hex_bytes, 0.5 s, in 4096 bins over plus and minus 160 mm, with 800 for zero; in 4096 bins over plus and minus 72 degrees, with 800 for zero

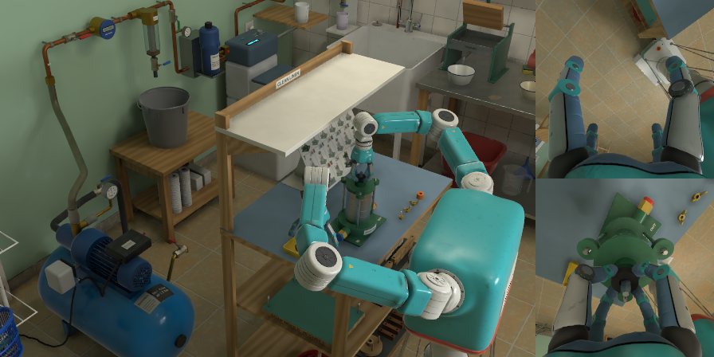R 336 1256 1932, 0 100 -1, 62 -1 -78, 30, tips 0 -22 123, 22 0 122, 0 22 124, -21 0 123. L 134 1173 1462, 0 100 0, 47 0 88, 126, tips 0 73 123, 73 0 123, 0 -73 123, -73 0 123. Base. Camera 1486, 0 55 84, 100 0 0

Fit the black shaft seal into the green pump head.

8018108388127FF800E0A8007FF7F88178008028008088017F3800807800800800800800800000800800800800800800800800800800800800800800800
